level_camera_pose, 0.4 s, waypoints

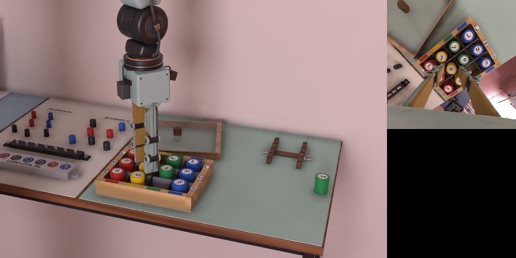R -105 670 1229, 0 100 0, 46 0 -89, 50. Base. Camera 740, 1 43 90, 100 -2 0
R474668557500600500546500411050 B500500500

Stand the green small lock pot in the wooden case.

R487661556
